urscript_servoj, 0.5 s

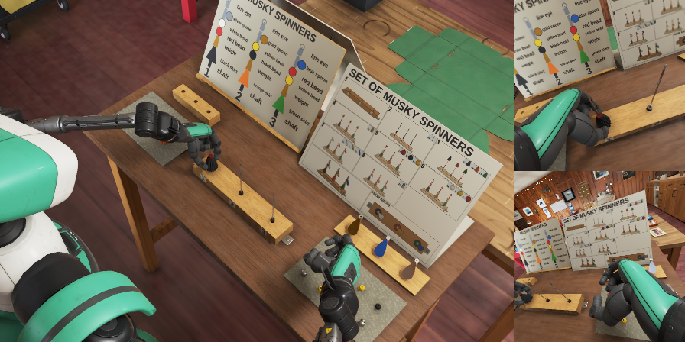R joints 62 88 -77 110 -44 17 -173, 490 -264 154, 12 81 -58, 99 -15 1, 11, tips 18 28 106, 18 65 107, 6 43 74, -10 40 66, -22 39 60. L joints 39 47 -48 110 37 -62 63, 519 122 61, 3 -35 -93, -100 -9 0, 14, tips 15 -27 124, 15 -68 125, 7 -45 63, -10 -43 56, -22 -42 51. Torso joints 311. Base. Camera -10 -590 1181, 42 43 -80, 72 -69 1
servoj([1.0735, 1.5362, -1.3498, 1.9266, -0.7756, 0.2962, -3.0164]) # right
rq_move(225) # right
set_thumb([0.018, 0.028, 0.106]) # right
set_index([0.018, 0.065, 0.107]) # right
set_middle([0.006, 0.043, 0.074]) # right
set_ring([-0.010, 0.040, 0.066]) # right
set_little([-0.022, 0.039, 0.060]) # right
servoj([0.6747, 0.8154, -0.8318, 1.9229, 0.6412, -1.0746, 1.0996]) # left
rq_move(217) # left
set_thumb([0.015, -0.027, 0.124]) # left
set_index([0.015, -0.068, 0.125]) # left
set_middle([0.007, -0.045, 0.063]) # left
set_ring([-0.010, -0.043, 0.056]) # left
set_little([-0.022, -0.042, 0.051]) # left
set_torso([0.311])
set_base([0.000, 0.000, 0.0000])

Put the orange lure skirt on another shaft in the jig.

rq_move(226) # right
set_index([0.018, 0.064, 0.108]) # right
set_middle([0.006, 0.043, 0.075]) # right
set_ring([-0.010, 0.040, 0.067]) # right
set_little([-0.021, 0.039, 0.060]) # right
rq_move(202) # left
set_thumb([0.015, -0.022, 0.124]) # left
set_index([0.015, -0.072, 0.125]) # left
set_middle([0.007, -0.043, 0.072]) # left
set_ring([-0.010, -0.041, 0.063]) # left
set_little([-0.021, -0.039, 0.056]) # left
set_base([0.000, 0.000, -0.0001])
